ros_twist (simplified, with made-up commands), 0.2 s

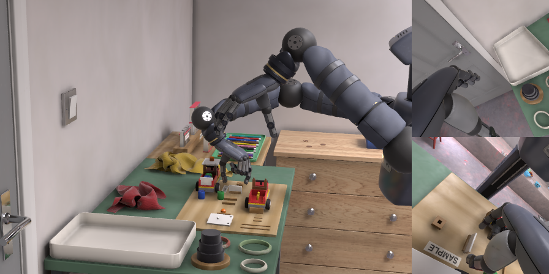R 546 -201 904, 0 0 -100, -99 12 0, 33, tips 15 14 124, 15 80 125, 7 43 75, -10 40 66, -21 39 60. L 520 390 1200, 0 0 -100, -100 0 0, 96, tips 15 12 123, 21 -106 124, 4 -106 125, -13 -107 122, -28 -104 102. Camera 533 1865 1550, 5 -97 -24, -100 -6 2

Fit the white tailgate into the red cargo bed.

right_twist: {linear: {x: 0.001, y: 0.001, z: -0.033}, angular: {x: -0.01, y: 0.01, z: -0.05}}
right_gripper: {position: 0.033}
right_thumb: {thumb_x: 0.000, thumb_y: 0.000, thumb_z: 0.000}
right_index: {index_x: 0.000, index_y: 0.000, index_z: 0.000}
right_middle: {middle_x: 0.000, middle_y: 0.000, middle_z: 0.000}
right_ring: {ring_x: 0.000, ring_y: 0.000, ring_z: 0.000}
right_little: {little_x: 0.000, little_y: 0.000, little_z: 0.000}
left_twist: {linear: {x: 0.000, y: 0.000, z: 0.000}, angular: {x: 0.00, y: 0.00, z: 0.00}}
left_gripper: {position: 0.096}
left_thumb: {thumb_x: 0.000, thumb_y: 0.000, thumb_z: 0.000}
left_index: {index_x: 0.000, index_y: 0.000, index_z: 0.000}
left_middle: {middle_x: 0.000, middle_y: 0.000, middle_z: 0.000}
left_ring: {ring_x: 0.000, ring_y: 0.000, ring_z: 0.000}
left_little: {little_x: 0.000, little_y: 0.000, little_z: 0.000}
